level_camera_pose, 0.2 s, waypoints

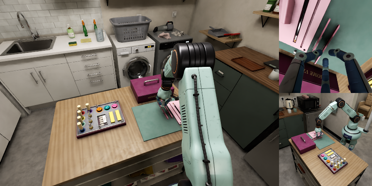R 160 654 621, 0 100 1, -95 0 -30, 20, tips 0 -18 147, 16 9 147, -15 9 146. Base. Head -34 41. Camera 724, 0 66 75, 100 0 0
R540663405500600501405500470020t500500500i500500500m500500500 B500500500 E500500

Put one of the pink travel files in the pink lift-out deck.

R540668405
